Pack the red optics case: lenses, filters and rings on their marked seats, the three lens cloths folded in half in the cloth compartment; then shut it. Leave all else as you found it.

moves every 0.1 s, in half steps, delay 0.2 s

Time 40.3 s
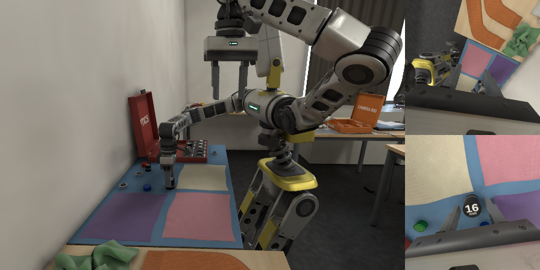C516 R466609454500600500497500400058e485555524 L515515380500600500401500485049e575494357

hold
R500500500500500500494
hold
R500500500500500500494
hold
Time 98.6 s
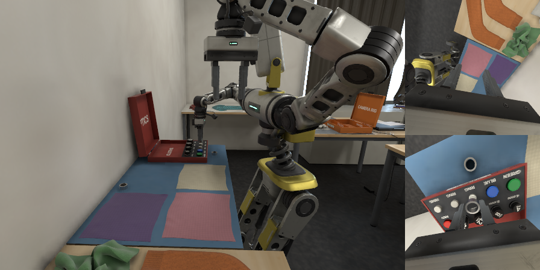C516 R496595556500600500485500401031e550530603 L516515380500600500401500485049e575494357

R501522527e514502500
R500520510
R498512500
hold
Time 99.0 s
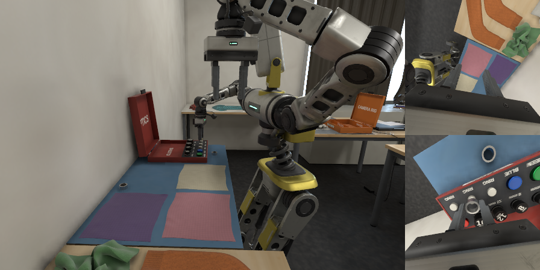C516 R496598568500600500479500402031e557527603 L515515380500600500401500485049e575494357

R500500500
hold
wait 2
R500504500
R500508500
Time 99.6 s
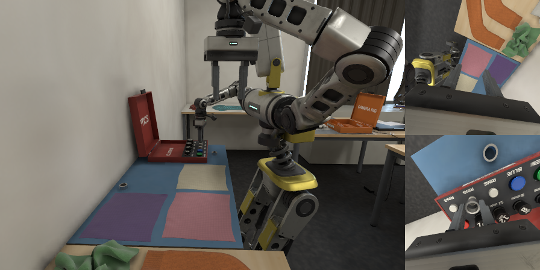C516 R496600568500600500479500402031e557527603 L516515380500600500401500485049e575494357

R500514500
R502520502
R500522502
R500520500
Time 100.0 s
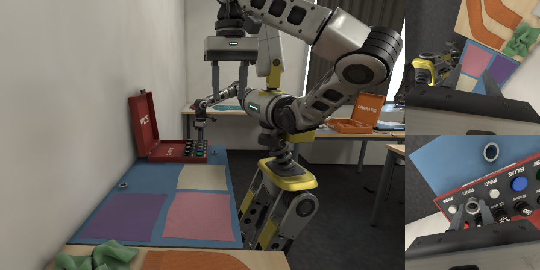C516 R496602568500600500479500402031e556527603 L515515380500600500401500485049e575494357

R500516498
R500510498
R500504500
hold
